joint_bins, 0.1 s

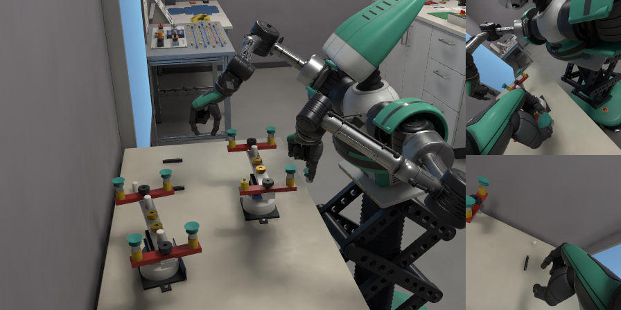R joints 138 36 -108 108 82 -88 92, 528 -112 213, 2 -2 -100, 91 -42 2, 20, tips 15 22 124, 15 71 126, 7 43 74, -10 40 66, -22 39 60. L joints 93 78 -54 118 135 -95 -54, 341 225 219, 0 0 -100, 27 96 0, 9, tips 15 -29 123, 16 -62 125, 7 -45 63, -10 -42 57, -22 -41 51. Torso joints 198. Base. Camera 788 1195 786, -23 -87 -44, -96 27 -3

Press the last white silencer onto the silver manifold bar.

122 129 125 116 124 141 111 52 128 128 128 128 128 128 128 128 128 128 128 128 128 128 128 133 116 126 119 119 131 141 0 128 128 128 128 128 128 128 128 128 128 128 128 128 128 128 128 128 128 128
